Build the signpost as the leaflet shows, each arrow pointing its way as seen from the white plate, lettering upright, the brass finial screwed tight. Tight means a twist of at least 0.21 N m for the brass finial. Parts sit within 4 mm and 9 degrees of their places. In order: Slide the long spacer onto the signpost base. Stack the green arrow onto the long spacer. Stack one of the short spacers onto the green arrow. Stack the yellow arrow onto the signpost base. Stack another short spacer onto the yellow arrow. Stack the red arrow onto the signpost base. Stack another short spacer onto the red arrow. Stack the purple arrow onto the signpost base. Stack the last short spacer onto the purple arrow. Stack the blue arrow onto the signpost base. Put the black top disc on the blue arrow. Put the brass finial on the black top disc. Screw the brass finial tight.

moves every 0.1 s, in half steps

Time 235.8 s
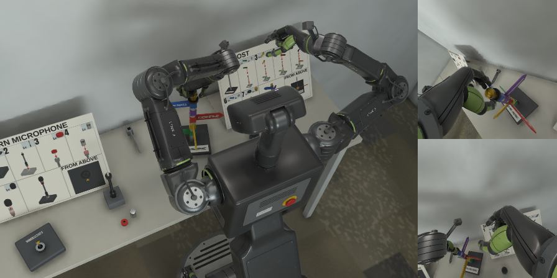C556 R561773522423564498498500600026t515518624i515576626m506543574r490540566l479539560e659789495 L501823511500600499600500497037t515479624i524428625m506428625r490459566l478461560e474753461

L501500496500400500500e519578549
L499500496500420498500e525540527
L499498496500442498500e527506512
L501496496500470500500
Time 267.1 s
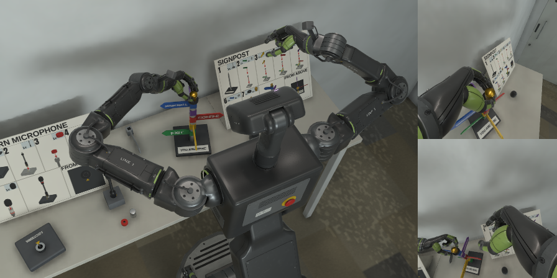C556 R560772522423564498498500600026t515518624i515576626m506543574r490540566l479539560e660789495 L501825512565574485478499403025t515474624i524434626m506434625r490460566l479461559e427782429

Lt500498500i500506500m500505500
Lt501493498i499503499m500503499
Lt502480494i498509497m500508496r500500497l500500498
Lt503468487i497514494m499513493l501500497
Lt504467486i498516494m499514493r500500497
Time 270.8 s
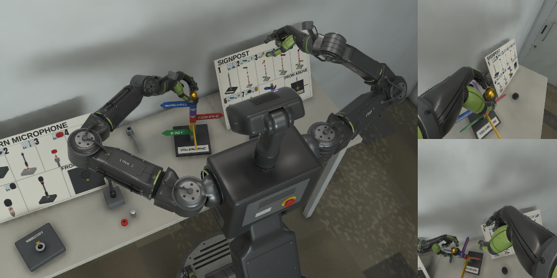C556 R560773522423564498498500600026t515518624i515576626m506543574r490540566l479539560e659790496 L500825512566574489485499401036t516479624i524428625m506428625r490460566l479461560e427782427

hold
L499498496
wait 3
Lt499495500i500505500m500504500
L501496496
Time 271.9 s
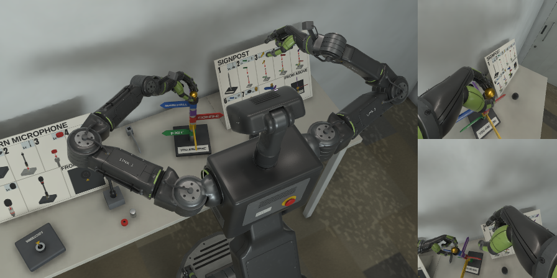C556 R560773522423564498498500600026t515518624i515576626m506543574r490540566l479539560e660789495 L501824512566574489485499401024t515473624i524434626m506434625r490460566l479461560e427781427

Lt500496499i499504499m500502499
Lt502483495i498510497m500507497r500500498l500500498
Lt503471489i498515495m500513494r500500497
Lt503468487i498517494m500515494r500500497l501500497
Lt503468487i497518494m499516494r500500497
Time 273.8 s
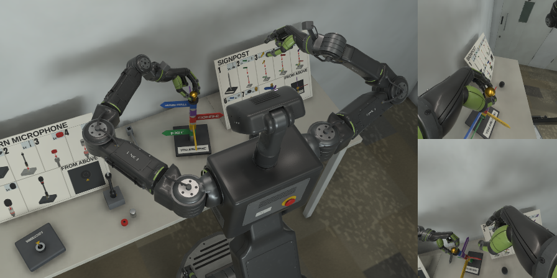C556 R560773523423564498498500600026t515518624i515576626m506543574r490540566l479539560e660789495 L501825512551574456435499424018t520471624i524436625m505439624r490457556l478458551e434791442

L504500501500558500500
L503500497500540500500
L501500496500522500500t495468486
hold
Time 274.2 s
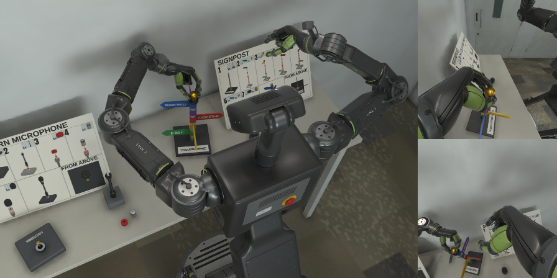C556 R560773523423564498498500600026t515518624i515576626m506543574r490540566l479539560e660789495 L501826512539574445419499442018t520470624i524436625m505439623r490457556l478458551e443793454

hold
Lt494469486
Lt496476491i498514496m501508497
Lt498492498i499505499m500503499
Lt500501500i500499500m500499500
Lt500503500i500497500m500497500
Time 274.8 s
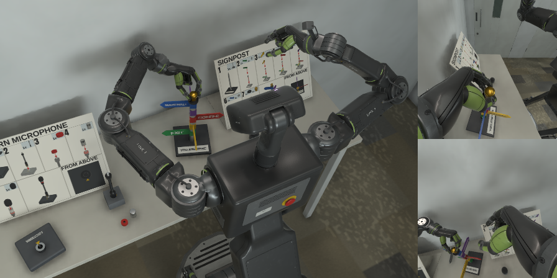C556 R560773522423564498498500600026t515518624i515576626m506543574r490540566l479539560e660789495 L501826512538574445419499442020t520471624i524435626m505437624r490457556l478458551e444793454

L499498496500496500500t500505500i500495500m500495500
L499496496502482500500t497508500i499492500m500491501r500502504l501502502e478494474
L495494495502462500500t496507500i499495500m501493501l501502505
L491492490500438500500t496503500m501496501r500502507l500501504
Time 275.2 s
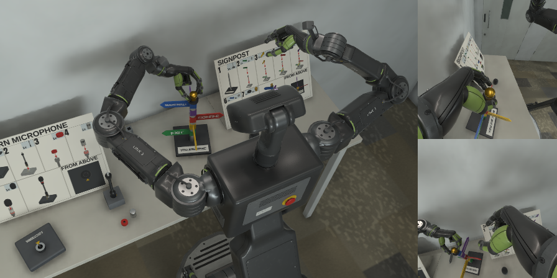C556 R561773523423564498498500600026t515518624i515576626m506543574r490540566l479539560e660788495 L501825512546574452428499430036t518478624i524427626m505429625r490458559l479460553e438792448

L491494488500420500500i500501500r500500504l500501503e435472404
L493494487502420500500r500500504e447456405
L497496488502426500500t499500500l500500502e468444425
L500496490502434498500r500500502l500500502e487428445
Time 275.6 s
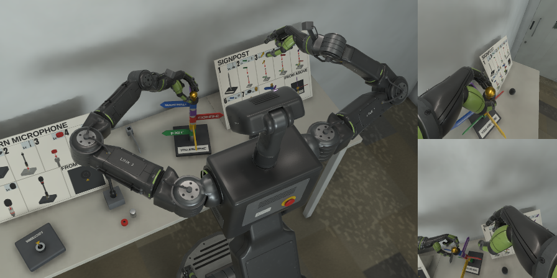C556 R560772522423564498498500600026t515518624i515576626m506543574r490540566l479539560e660789495 L500825511564575485478499402036t516479624i524428626m506428625r490459564l479461557e427783429

L501496494500448498500r500500502
L501496494500460498500r500501501l500500502
L501496496500478500500r500501501
L499496496500492500500l501500501
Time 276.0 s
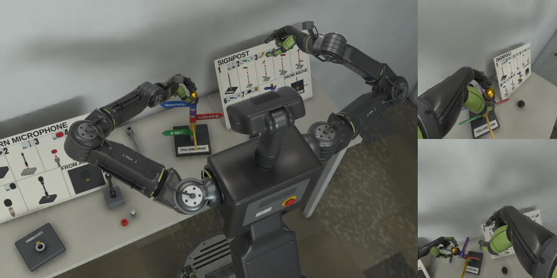C556 R560773522423564498498500600026t515518624i515576626m506543574r490540566l479539560e660789495 L501824511567574505508499400036t515479624i524428626m506428625r490460566l478461559e429767424

hold
hold
hold
hold
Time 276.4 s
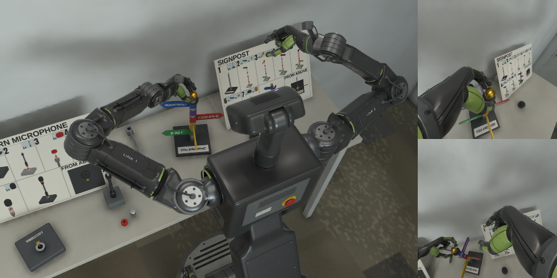C556 R560773522423564498498500600026t515518624i515576626m506543574r490540566l479539560e660789495 L500824511567574505509499400036t515479624i524428626m506428625r490460566l479461559e429766424

Lt500496500i500506500m500504500
L502500498
Lt500496500i500506499m500504500
Lt500496500i500506499m500504500
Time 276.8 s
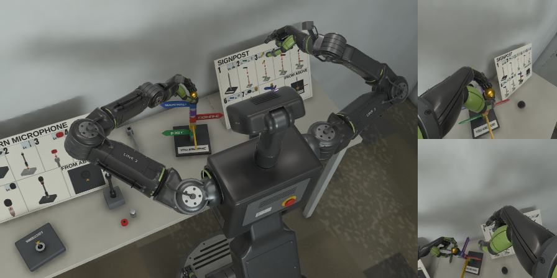C556 R560773522423564498498500600026t515518624i515576626m506543574r490540566l479539560e660789495 L501825511567574505509499400027t515475624i524434625m506432625r490460566l479461559e430766424

Li500501500m500504500
Lt500497500m500504500
L499498496t500501500m501500500
Lt501489497i499507498m500505498r500500499l500500499
Lt502479493i498512496m500510495r500500497l500500497
Lt502478492i498512496m499511495
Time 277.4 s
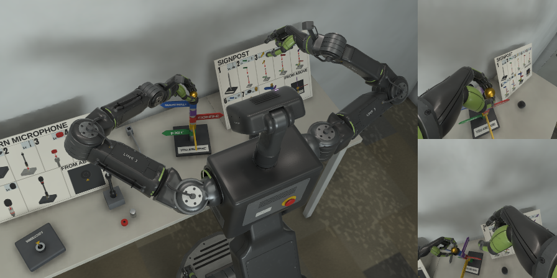C556 R560773522423564498498500600026t515518624i515576626m506543574r490540566l479539560e660789495 L501825511567574505509499400021t516471624i524435625m506435625r490460565l479461558e430766424

Lt502478493i498512496r500500497l501500497
Li499513496m500511496r500500497l501499498
Lt502478493m500511496r500500497l501499498
Lt502477492i498513496r500500497l500500498
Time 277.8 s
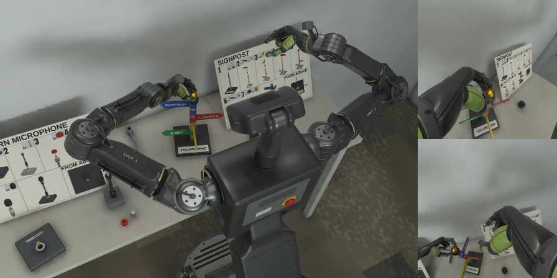C556 R560773522423564498498500600026t515518624i515576626m506543574r490540566l479539560e660789495 L501825511567574505509499400020t516471624i524436625m506436625r490460561l479460555e430766424

Lt502475491i497514496m499512495r500500497l500500498
Lt502472489i497516495m499513494l500500498
Lt502471489m500514494r500499498l500499498
Lt503471488
Lt503470488i498517494
Lr499499499l500499499
hold
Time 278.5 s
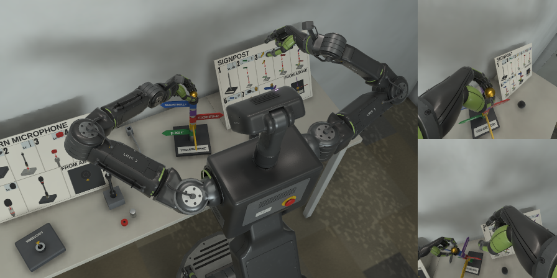C556 R560773522423564498498500600026t515518624i515576626m506543574r490540566l479539560e660789495 L501825511567574505509499400020t516471624i524436625m507436625r490459557l478459551e430766424

L500500498500508500500
L500504500500522500500r500498499
L498506502500534500500
L500506502500538500500
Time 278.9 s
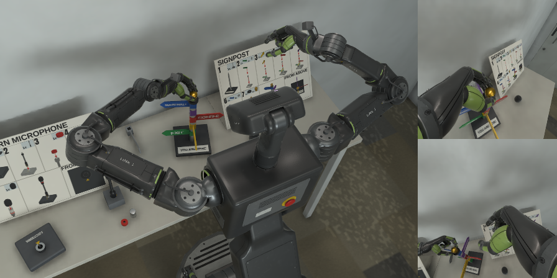C556 R560772522423564499498500600026t515518624i515576626m506543574r490540566l479539560e660789495 L500825512566574493491498400019t519471624i524436625m506438624r490457556l478458551e427777426

L500502500502530500500
Lt497469487m499510496
hold
hold
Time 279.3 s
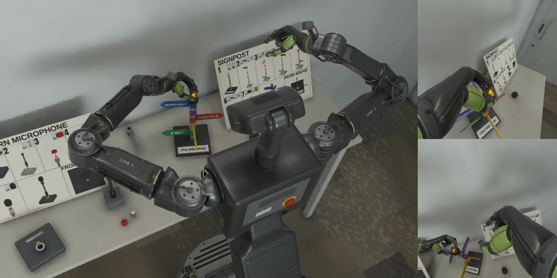C556 R560773522423564498498500600026t515518624i515576626m506543574r490540566l479539560e660789495 L501826512566574487482499402018t520471624i524436625m505439623r490457556l478458551e427783428

hold
L500500498500512500500
L500500500500522500500t495470487
L500500500500524500500
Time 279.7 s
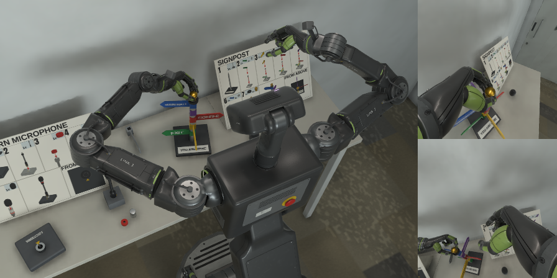C556 R560772522423564498498500600026t515518624i515576626m506543574r490540566l479539560e660789495 L500826512564574481472499404018t519471624i524436625m505439623r490457556l478458551e427786430

L500500498500522500500
L502500498500514500500
Lt494470487m501508497
hold
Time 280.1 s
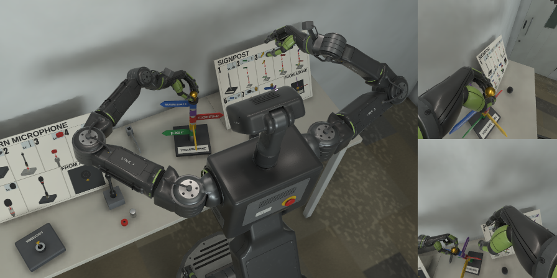C556 R560773522423564498498500600026t515518624i515576626m506543574r490540566l479539560e660789495 L500826512562574476465499406018t519470624i524436625m506439623r490457556l478458551e428788433

hold
L502500498500510500500e507500515
L502500500500520500500
L502500500500524500500
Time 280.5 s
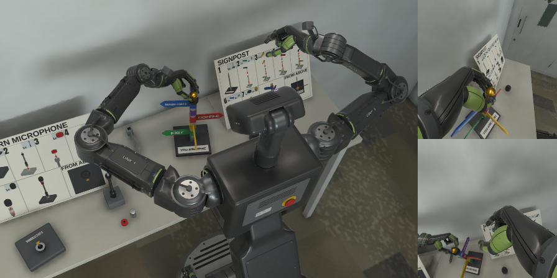C556 R560772522423564498498500600026t515518624i515576626m506543574r490540566l479539560e660789495 L500826512560574470457499410018t518470624i524435625m506439624r490457556l478458551e430788435

L502500500502524500500
L502500498502516500500
Lt494470487
hold
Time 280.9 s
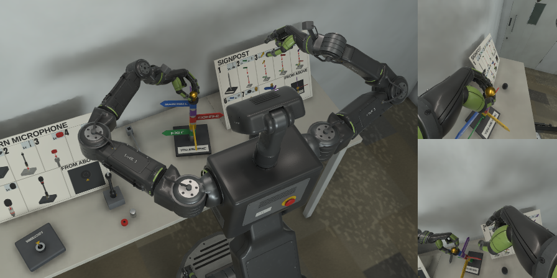C556 R560773522423564498498500600026t515518624i515576626m506543574r490540566l479539560e660789495 L500826512557574465449499414018t517470624i524435625m506439624r490457556l478458551e432790438

hold
L502500498500510500500
L503500497500520500500
L504500499500524500500
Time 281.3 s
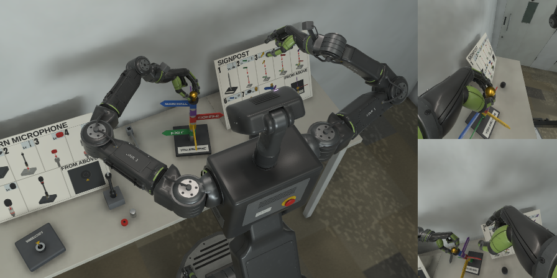C556 R560772522423564498498500600026t515518624i515576626m506543574r490540566l479539560e660789495 L500826512554574460442499419019t516470624i524435625m506439624r490457556l478458551e433791441

L504500499500524500500
L502500498500516500500t495470487i497518493m500508498
hold
hold
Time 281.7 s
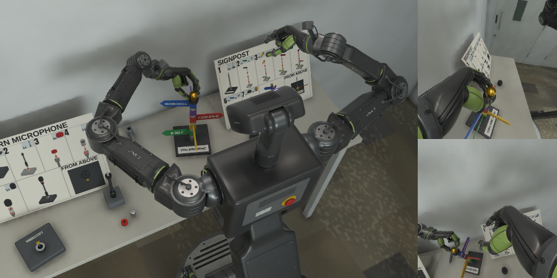C556 R560773523423564498498500600026t515518624i515576626m506543574r490540566l479539560e660789495 L500826513550574456435499424010t504463620i525436625m506440624r490457556l478458551e436792445

Lt504474489i496519493m500508497
Lt514480492i496519494m499512494
Lt513489497
L496498491m499512495
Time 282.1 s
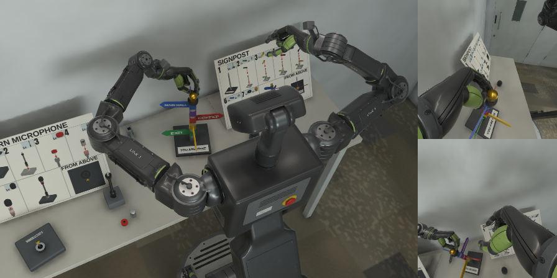C556 R561773523423564499498500600026t515518624i515576626m506543574r490540566l479539560e660789495 L501826513550574455434499425000t508447615i522445623m507441624r490457556l478458551e436792445

Lt510491497i498513495m498514494
Lt509490496i498513495m498516493
hold
L496500493500500500500t509489495i498513495m500516492
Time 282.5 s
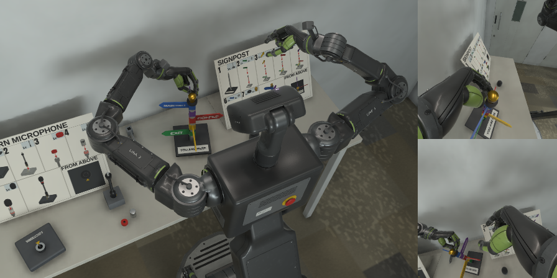C556 R561773523423564498498500600026t515518624i515576626m506543574r490540566l479539560e659789495 L501826513550574455434499425000t509447616i522447623m506442625r490457556l478458551e436792445

Lt509488495m500517492
L495502495i499513495
Lt508487494i499513495
L495500497i498514495m495518491
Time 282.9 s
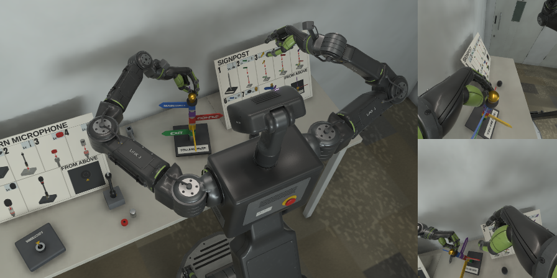C556 R561773523423564498498500600026t515518624i515576626m506543574r490540566l479539560e659789495 L501826513550574455434499425000t512447618i523449624m511442626r490457556l478458551e436792445

L494500499t506486493m494519491
L494500501502500502500
L496500499t506485492i496514494m494520490
L496500499t506484492
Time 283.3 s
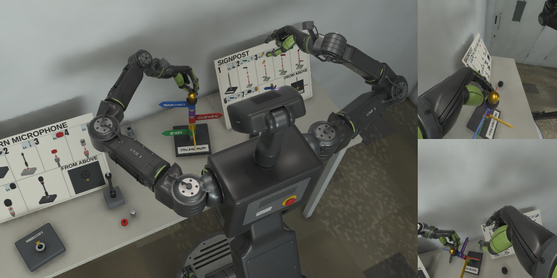C556 R561773523423564498498500600026t515518624i515576626m506543574r490540566l479539560e659789495 L501826514550575456434500425000t512447618i524450624m510442627r490457556l478458551e437792446

L496500501500500502500
L494498501500498502500t507483491m495520489
L492496502500496502500i496514494m495521489e502488502
L493496497502496502500
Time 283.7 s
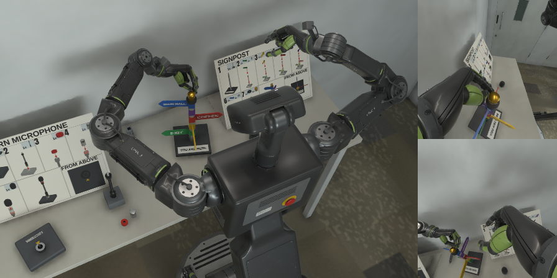C556 R561773523423564498498500600026t515518624i515576626m506543574r490540566l479539560e659789495 L501826516550575457436499424000t511447619i523451625m509442627r490457556l478458551e438791447

L495496495t506489495i497510495m497518491r499499498l500499499
Lt505496498i499507497m496514494l500499498
Lt504505501i500503499m495509496r500499498
L499498496t504510503i501500500m496506498
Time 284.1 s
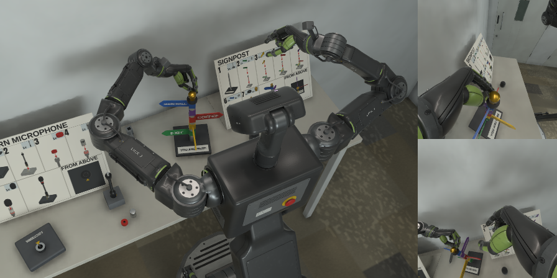C556 R560773522423564498498500600026t515518624i515576626m506543574r490540566l479539560e659789496 L501826516550576458436500423000t511450619i524449626m506444627r490456554l478457549e437791447

Lt504509503i499502499m499505498r500501502l501501502
Lr500502504l501502504
Lt504506502r500502505l501502504
Ll501501503
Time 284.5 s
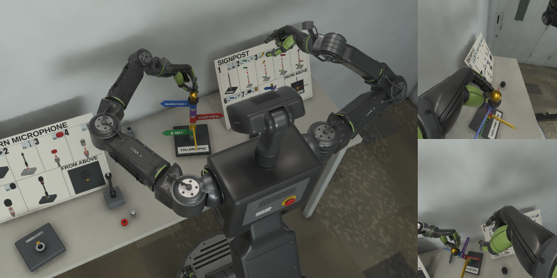C556 R560773523423564498498500600026t515518624i515576626m506543574r490540566l479539560e659789496 L501826516550576458436500423000t512453620i524448626m506445627r490458559l479459553e437791447

L497492497t505494498i498509497m499509495r500500502
L496488501500498500500t506483492i496515493m499515491
L496480501502496500500t507477489i495517492m499517490r500499499l500499499
L496474501502492502500r500499497l500499498
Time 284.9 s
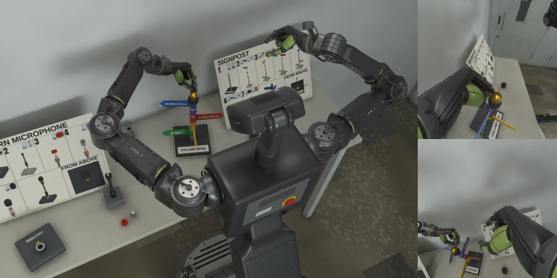C556 R560773522423564498498500600026t515518624i515576626m506543574r490540566l479539560e659789495 L500824517551576459438500422000t515450620i525452624m506448625r490458559l479459553e438790447

L496470499500490502500
L498474498500490502500t503481490i494511495
L498482500500492500500t503480489m498515491r500500499l500500499
L498490498500496500500t504479489i496513493
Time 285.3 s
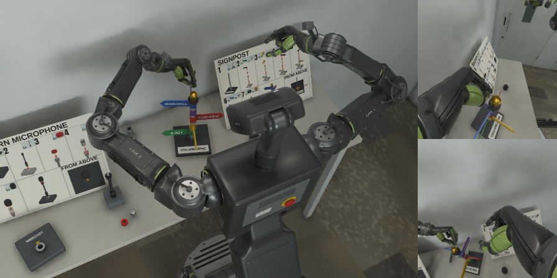C556 R560772522423564498498500600026t515518624i515576626m506543574r490540566l479539560e659789495 L500819518553576463443499418000t512451620i518448626m506448625r490457557l478459551e437787445

Lt506478488i500517492
Lt506484492i502514494m499512493r499499498l500499498
Lt503493496i501508497m499508496
L499498496502496500500t501497497i499503499m499505497r500500499l500500499
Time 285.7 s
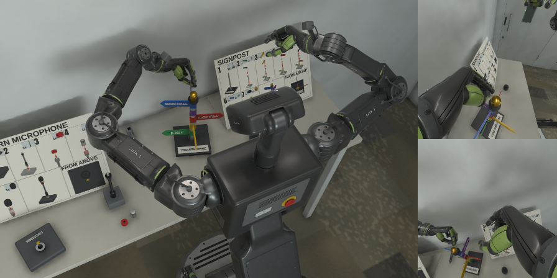C556 R560773522423564498498500600026t515518624i515576626m506543574r490540566l479539560e659789495 L500819518553577463443500418000t514451620i524451625m505448625r490457555l478458550e436787445

L499498494502492500500t500510500i502492501m500493500r500501502l501502503
L498496490500486498500t499526503i503479503m500482502r500502506l501503507
L497496486500480498500t499532503i503477502m500477502r500502507
L496496484500478498500t499524503i501481501m500482501
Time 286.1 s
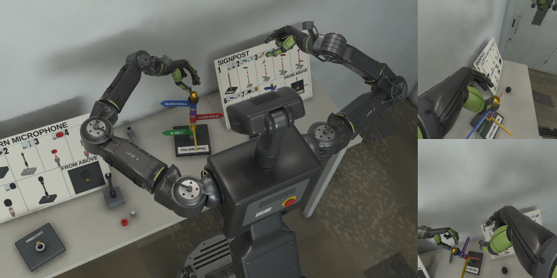C556 R560773522423564498498500600026t515518624i515576626m506543574r490540566l479539560e659789495 L500819516557576470454500411032t513477623i527431627m505429627r490459561l478461556e433786441

L496496484500478498500t500511501i498490499l500500502e483484469
L499496486500476498500t501503501r500500502l500500502
L499496486500476498500m501500499r500500502
L499496486500478498500r500500502l501500502
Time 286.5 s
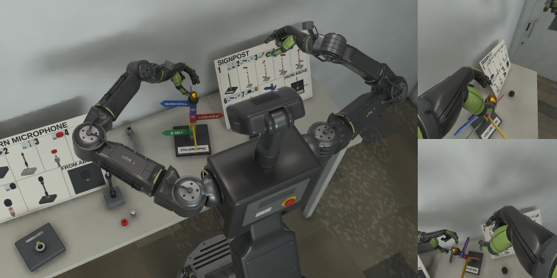C556 R560772522423564498498500600026t515518624i515576626m506543574r490540566l479539560e659789495 L500818514563575480470500405044t514483624i525424626m506424626r490459564l478461558e429783433

L497496486500478498500i499500499r500500502
L496498484500478498500t501499500i499501499
L499498486500480498500m500501500
L500504490500484498500
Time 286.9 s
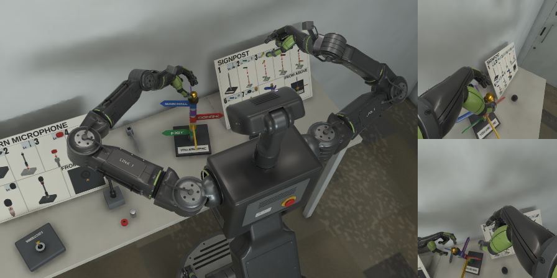C556 R560772522423564498498500600026t515518624i515576626m506543574r490540566l479539560e659789495 L500818512566574490486500401043t515482624i524425625m506424626r490459566l479461559e427779427

L500512492500490500500
L503518495
L503520497500498500500e503498505
L503520497
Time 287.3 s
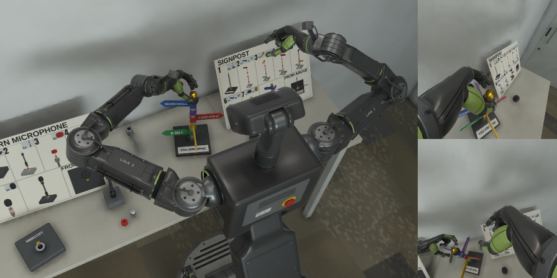C556 R560773522423564498498500600026t515518624i515576626m506543574r490540566l479539560e659789495 L500823512567574493490500401043t515482624i524425625m506425626r490459566l479461559e427778426

L503516497
L501510496
hold
hold
hold
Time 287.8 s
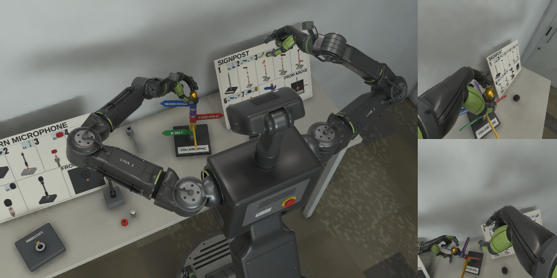C556 R560772522423564498498500600026t515518624i515576626m506543574r490540566l479539560e659789495 L501825511567574493489500401043t515482624i524425625m506425626r490459566l479461559e427779426

L501500496t500496501i500505500m500506500
hold
Lt500496500i500505500m500506499
Lt500495500i500505500m500506500
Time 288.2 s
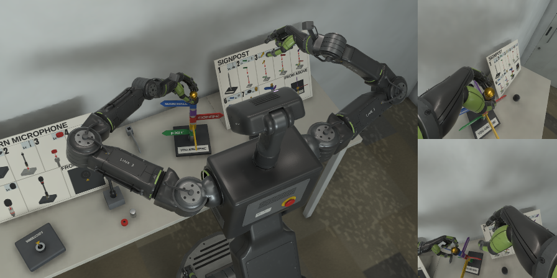C556 R560772522423564498498500600026t515518624i515576626m506543574r490540566l479539560e659789495 L501825511567574493489500401032t515478624i524430625m506432625r490459566l479461559e427779426

Lt500495500i500505500m500505500
Lt500496500i500505500m500505500
Lt500495500i500505500m500500499
Lt500495500i500501500
Lt500499500i500501500m500502500
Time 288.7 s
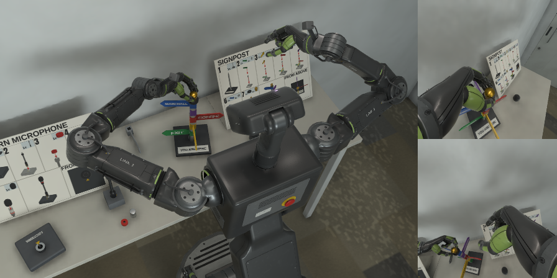C556 R560773522423564498498500600026t515518624i515576626m506543574r490540566l479539560e659789495 L501825511567574493489500401024t515473625i524434626m506433625r490459566l479461559e427779426

Lt501488497i499507498m500509498r500500499l500500499
Lt502476492i498514496m499515495r500500497l500500497
Lt503468486i497518493m499518491
L499498496500502500500i497517494m499516493r500500497l501499497
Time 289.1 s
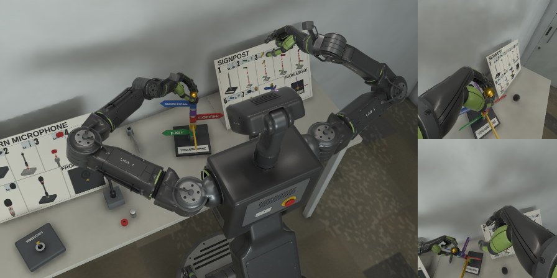C556 R560773522423564498498500600026t515518624i515576626m506543574r490540566l479539560e659789495 L501825511567574492489499401019t515470624i524436625m505437625r490459563l479461557e427779426

L498500498500514500500t503468486i497518493m500517492r500500497l501499498
L498504500500526500500m500517493l501499498
L498504500500530500500r500500497l500500498
L500502500500530500500
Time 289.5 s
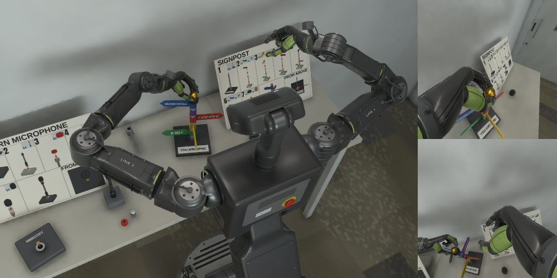C556 R560773522423564498498500600026t515518624i515576626m506543574r490540566l479539560e659789495 L501826512564574480471499404018t519471624i524436625m506439625r490459559l479460554e427785430

L500502498500520500500t499468486m500514494r500499497l500500498
hold
hold
L499500496500506500500t497467486i497518494m500513495r500499498l500499499
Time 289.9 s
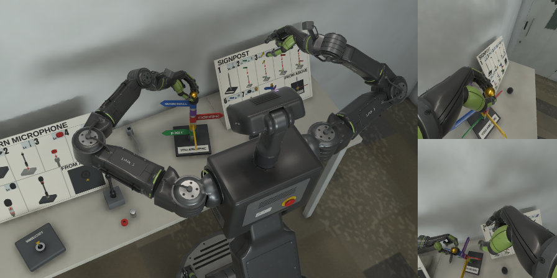C556 R560773522423564498498500600026t515518624i515576626m506543574r490540566l479539560e659789495 L501826512563574476465500406018t519471624i524436625m506439625r490459557l479460552e428788432

L501500496500512500500
L501500496500514500500
L501500496500514500500
L501498496500510500500t495468486r499499500l500499499
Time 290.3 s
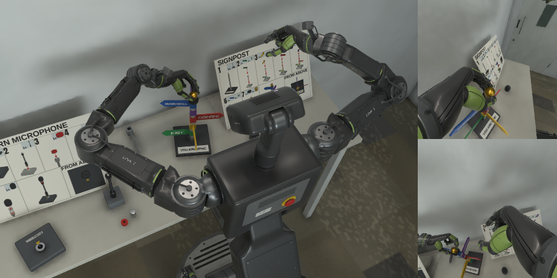C556 R560773523423564498498500600026t515518624i515576626m506543574r490540566l479539560e659789495 L501826512560574471457500410018t520471624i524436625m506439624r490458556l478459551e430789435

hold
hold
L499500496500506500500
L499500496500510500500t494467486m499512495
